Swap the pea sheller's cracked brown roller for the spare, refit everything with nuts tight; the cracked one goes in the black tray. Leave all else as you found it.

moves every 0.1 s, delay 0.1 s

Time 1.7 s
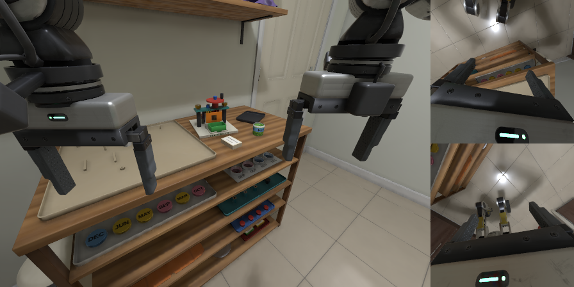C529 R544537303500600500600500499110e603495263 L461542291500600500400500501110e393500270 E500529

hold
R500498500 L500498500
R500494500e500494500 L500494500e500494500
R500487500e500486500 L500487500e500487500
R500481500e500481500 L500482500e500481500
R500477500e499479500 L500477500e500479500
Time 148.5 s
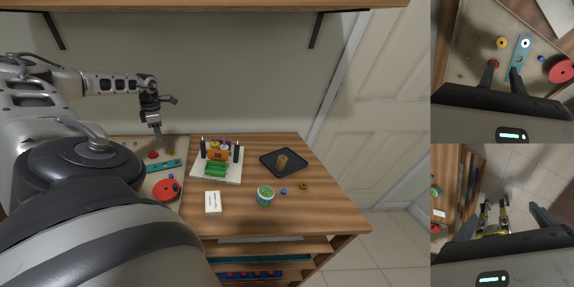C537 R591536240500600500560500420110e595493169 L439599387501600500533500406032e412523323 E553537

L481527502
L492522501
L498515500
L501509500
L501505500
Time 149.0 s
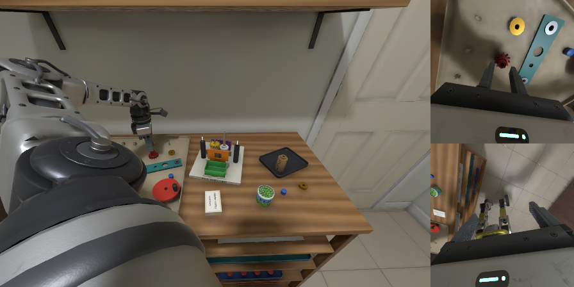C537 R591536240500600500560500420110e595493169 L429611388500600500533500406032e414525324 E553537

hold
hold
hold
L500507501
L501515501
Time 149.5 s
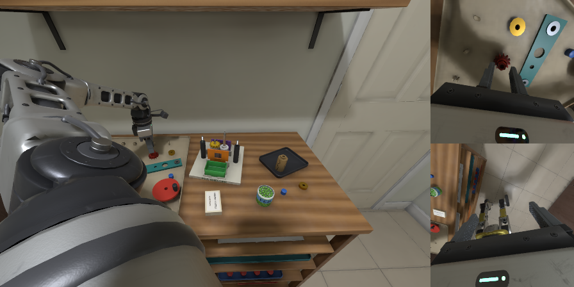C537 R591536240500600500560500420110e595493169 L430613388500600500533500406032e414526325 E553537

L501516500
L500511500
L500506500
L501503500
hold
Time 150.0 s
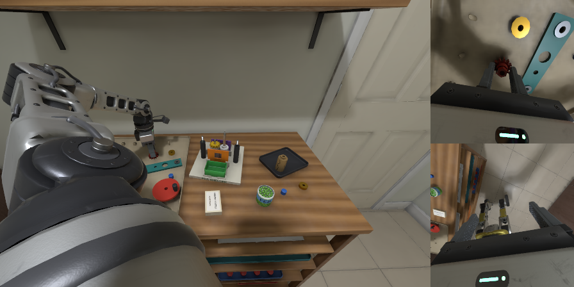C537 R591536240500600500560500420110e595493169 L430619388500600500533500406032e416528327 E553537

L500501500
L500500500500500500468
hold
hold
hold
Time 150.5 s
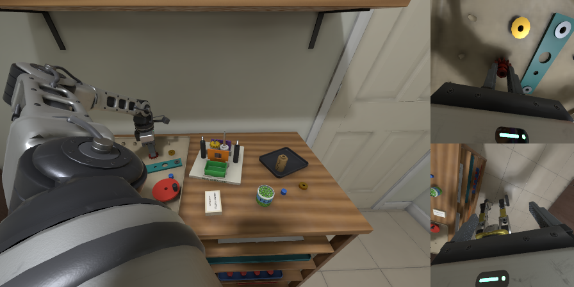C537 R591536240500600500560500420110e595493169 L430619388500600500533500406021e416528327 E553537

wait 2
L500499500
L500497500
L500492500
L501486500
L508474499e493495492
L516464498e492495491
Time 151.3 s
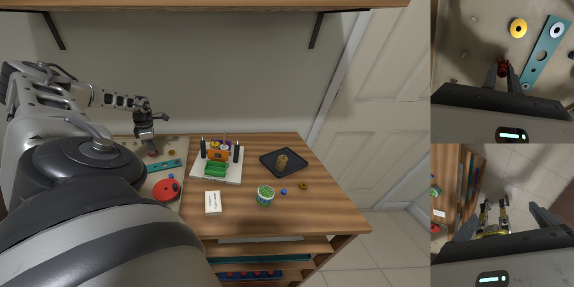C537 R591536240500600500560500420110e595493169 L430615388500600500533500406021e415526326 E553537

L527461497
L536464496
L542469495
L544473495
L546476495
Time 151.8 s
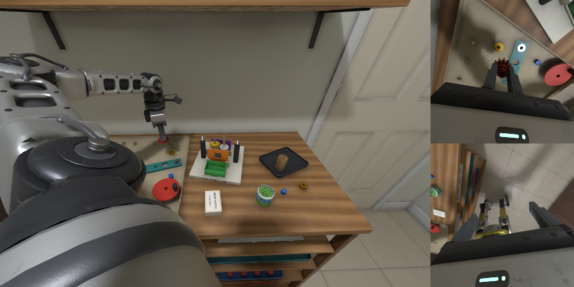C537 R591537240500600500560500420110e595494169 L448596385500600500533500406021e413525323 E553537

L548477494499501500500
L549479494
L548481495
L549482494
L550483494
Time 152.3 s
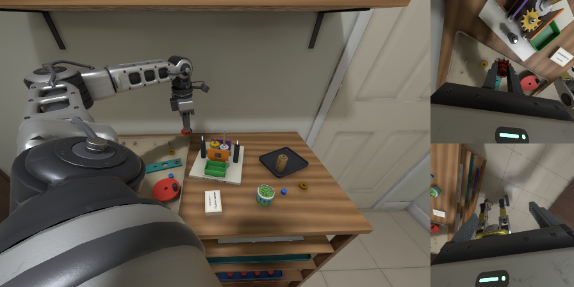C537 R591537240500600500560500420110e595494169 L474584382500600500532500405021e421531331 E553537

L550485494
L549486495
L546489495500501500500e535509517
L541492495e533506513
L531496497
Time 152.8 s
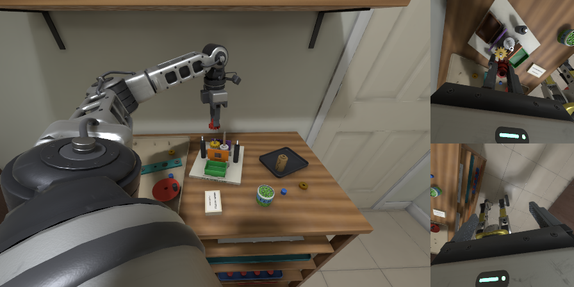C537 R591537239500600500560500420110e595494169 L501577379500600500532500405021e439539342 E553537

L521503498
L511510499
L503515499
L500513500
L499508500
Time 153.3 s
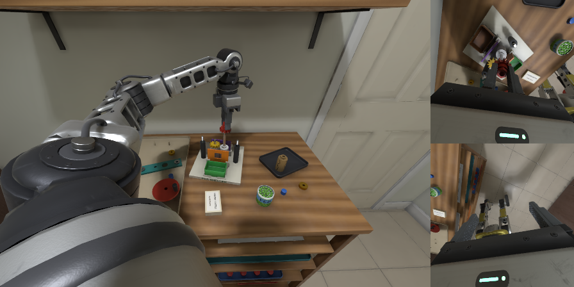C537 R590536240500600500560500420110e595493169 L508580379500600500531500405021e447540345 E553537

hold
hold
L500500500
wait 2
L500502500
L500505500
L500506501501499500500
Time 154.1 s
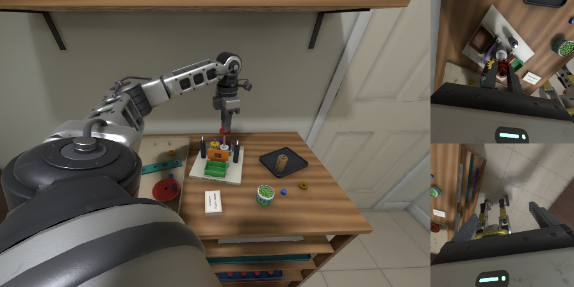C537 R591536240500600500560500420110e595493169 L508581379500600500531500405021e446541345 E553537

L500505501
L500505500500500500500
L500506500
L500506500
L500506500
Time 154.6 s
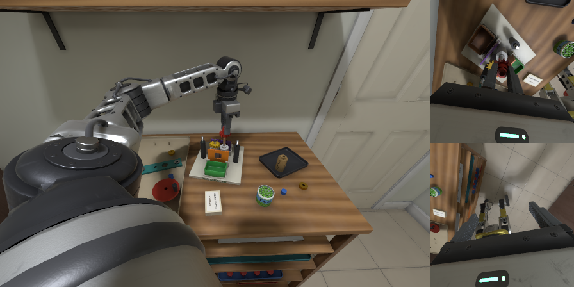C537 R591536240500600500560500420110e595493169 L508585379500600500532500405021e446541345 E553537

L500505500
L500505500
L500501501500500500500
L500501500
hold
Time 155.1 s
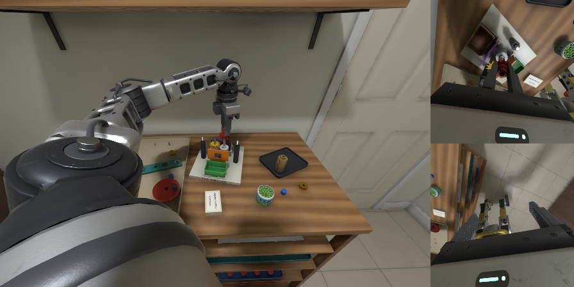C537 R591536240500600500560500420110e595493169 L509586380500600500532500405021e446542345 E553537

hold
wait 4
L500502499499500500500
L500503499
L500504499
L500503500
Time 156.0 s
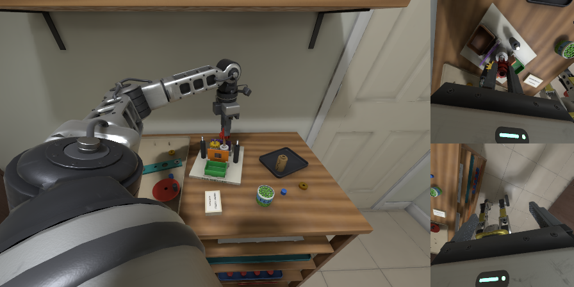C537 R591536240500600500560500420110e595493169 L508586379500600500532500405021e446542345 E553537

hold
hold
L501501500
L501507500
L500515499
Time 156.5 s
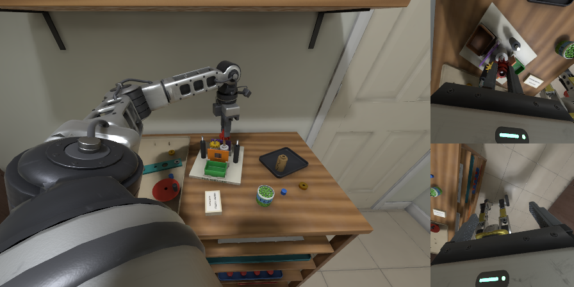C537 R591536240500600500560500420110e595493169 L508587379500600500532500405021e446542345 E553537

L500520499
L501520500
L501517500
L500512500
L500509499
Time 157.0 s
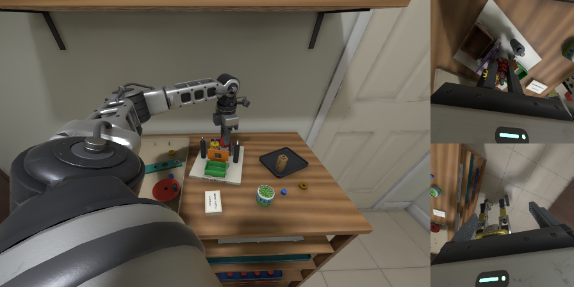C537 R591536240500600500560500420110e595493169 L508597379500600500532500405021e445544344 E553537

L500507499
L501504500
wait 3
L500500500
hold
hold
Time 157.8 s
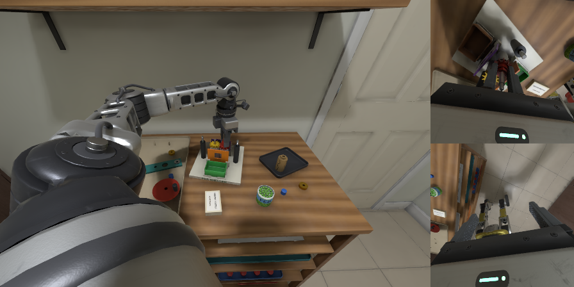C537 R591536240500600500560500420110e595493169 L508599379500600500532500405021e445545344 E553537

hold
L500500500500500500511
hold
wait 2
L500498500
L500492500
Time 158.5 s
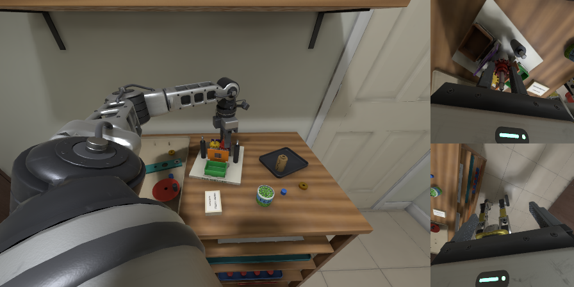C537 R591536240500600500560500420110e595493169 L508599379500600500532500405032e445545344 E553537

L501485500
L500477500
L500472500
L500471500
L496475499
